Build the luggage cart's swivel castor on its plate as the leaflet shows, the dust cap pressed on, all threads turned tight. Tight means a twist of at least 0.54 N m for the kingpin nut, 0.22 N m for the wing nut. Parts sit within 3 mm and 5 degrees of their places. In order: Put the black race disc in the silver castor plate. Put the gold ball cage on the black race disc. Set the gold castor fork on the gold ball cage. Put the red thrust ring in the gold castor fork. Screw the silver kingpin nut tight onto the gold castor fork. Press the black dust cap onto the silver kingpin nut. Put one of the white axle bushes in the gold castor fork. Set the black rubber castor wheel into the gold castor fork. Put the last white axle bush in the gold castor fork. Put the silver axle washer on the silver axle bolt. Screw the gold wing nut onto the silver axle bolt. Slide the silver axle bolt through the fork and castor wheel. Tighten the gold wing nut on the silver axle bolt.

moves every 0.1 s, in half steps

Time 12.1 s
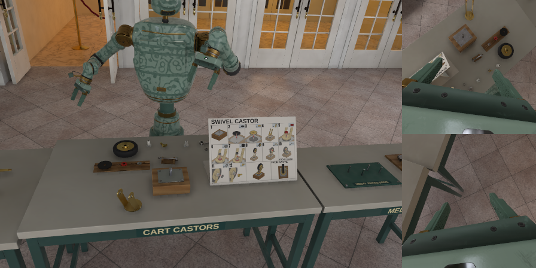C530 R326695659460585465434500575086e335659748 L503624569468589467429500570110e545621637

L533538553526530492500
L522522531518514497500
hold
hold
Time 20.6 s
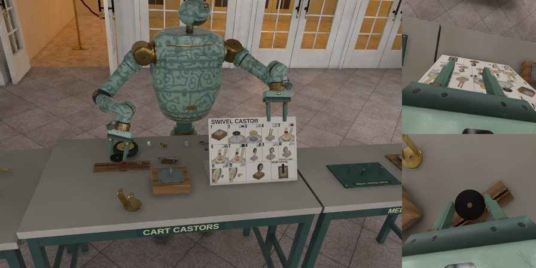C530 R419702536488588454403499523064e378666619 L589651548505587450401500490060e607639634

R626476460503464498500e565526425
R628478459500464497500e571522430
R629478460499464498500e576516434
R630478462499464498500e580510436
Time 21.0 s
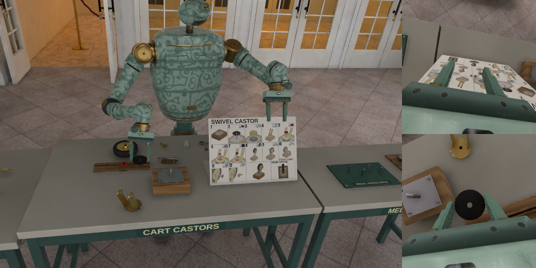C530 R447697527501589454400499495064e394671602 L589651548505587450401500490060e607639634

R628478463498464497500e579504439
R624480464498464497500e578498445
R615484468498468497500
R583498478498478497500
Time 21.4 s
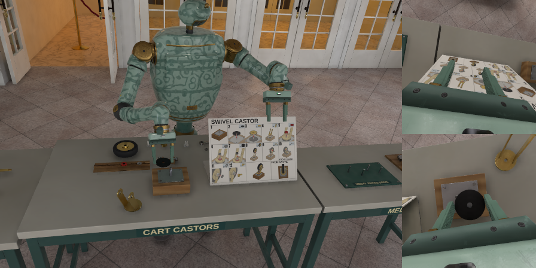C530 R474693520513588454404499471064e412671590 L589651547505587450401500490060e607639634

R545514488498488497500
R518514495
R504506499499498498500
R498500501
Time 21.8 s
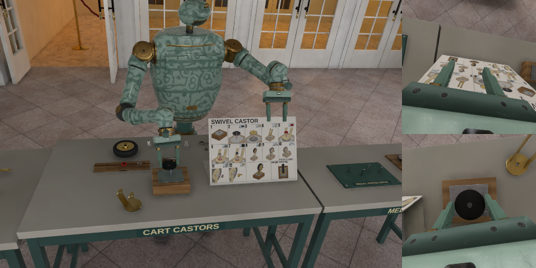C530 R478695519516587454406500467064e415670588 L589651548505587450401500490060e607639634

hold
hold
hold
R508500494
R515502487500500503500
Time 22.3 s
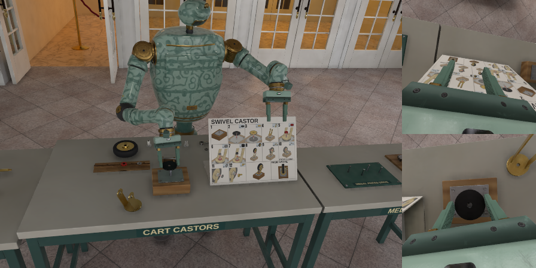C530 R479695518516587454406500467064e416670588 L589651548505587450401500490060e607639634

R510510490
R503518498
R500528503500500500500
R498538501
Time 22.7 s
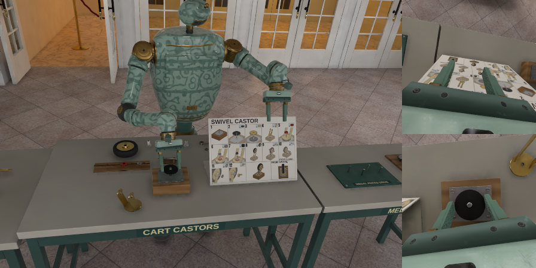C530 R480700517515588454406499467064e418670588 L589651548505587450401500490060e607639634

R500538500
R498532501
R498518501
hold
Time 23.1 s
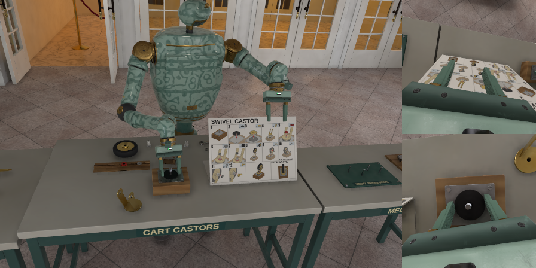C530 R480706517515587454406499467064e417671589 L589651548505587450401500490060e607639634

hold
R498500501500500500514
hold
hold
R501500502
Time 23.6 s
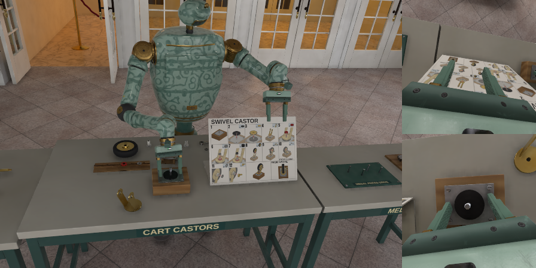C530 R480706517515587454406499467077e417671589 L589651548505587450401500490060e607639634

R501494504
R498472514
R492450527e495504506
R498448543502498499500
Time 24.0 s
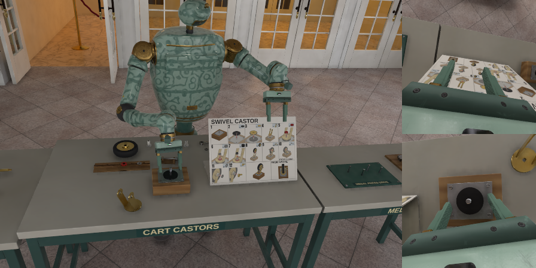C530 R479700520515587454406499467078e416672590 L589651547505587450401500490060e607639634

R513460557507496495500
R537484579511492492500
R560508602514488488503
R575516613511484485500e520532545
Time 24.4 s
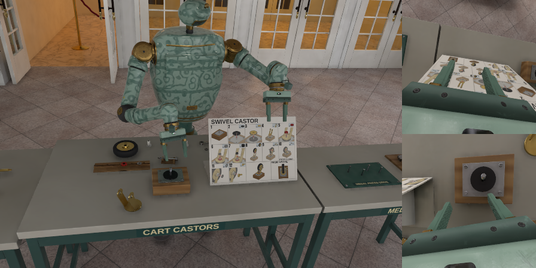C530 R486696537523589461408507462078e416675595 L589651547505587450401500490060e607639634

R581516614507480485500e523532547
R584514615502474489500e526526543
R584512612497472492500e528522539
R585512609494468495500e530518532
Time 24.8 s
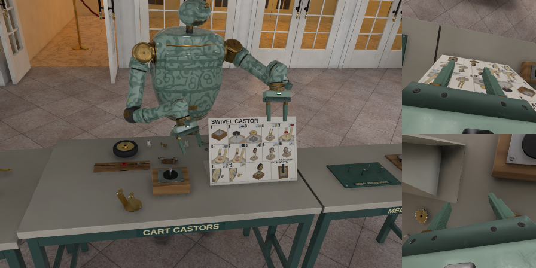C530 R504699562537587468417515446081e422681605 L589651548505587450401500490060e607639634

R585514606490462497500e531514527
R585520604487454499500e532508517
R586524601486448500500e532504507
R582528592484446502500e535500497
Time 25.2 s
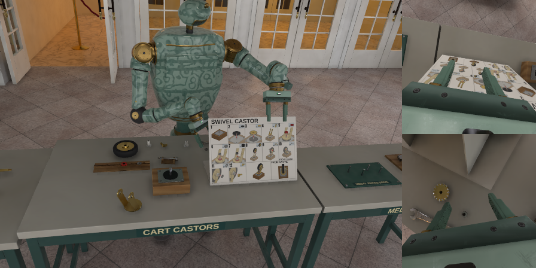C530 R523703585547584473439509421081e429684609 L589651548505587450401500490060e607639634

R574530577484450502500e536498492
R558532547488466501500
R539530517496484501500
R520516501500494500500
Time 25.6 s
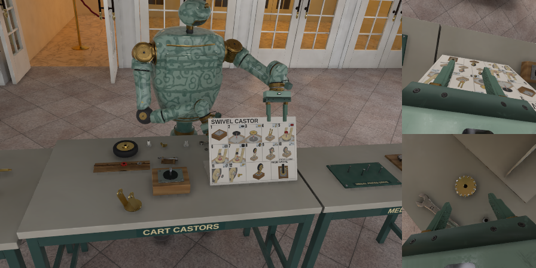C530 R536710597552583478462500408081e436683608 L589651548505587450401500490060e607639634

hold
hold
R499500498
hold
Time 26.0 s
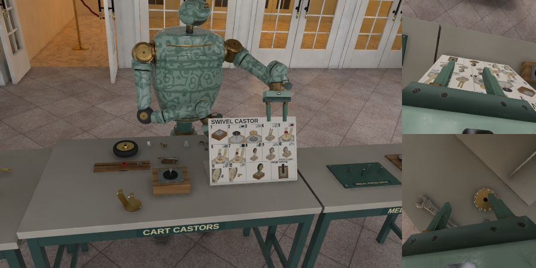C530 R537711596552583479463500407081e437683607 L589651548505587450401500490060e607639634

R496494498
R489480495501502502500
R478474486503504505500
R459476473504508509500
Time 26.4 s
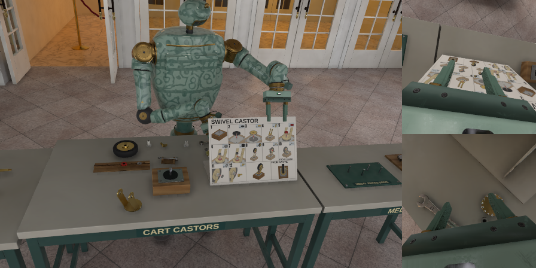C530 R534707595551584479461501408081e436683606 L589651548505587450401500490060e607639634

R458490468503510510500
R480510475502506506500
R498520487
hold
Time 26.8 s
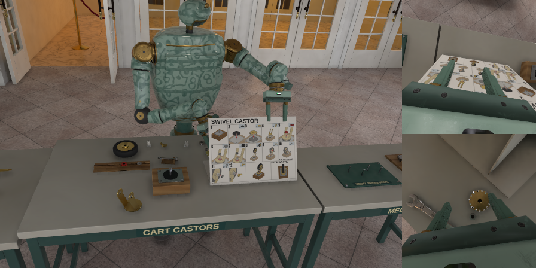C530 R529708589546586478457500410081e434682605 L589651548505587450401500490060e607639634

R500502500
hold
hold
R494488502500502500500e501504509
R486478500500504500500
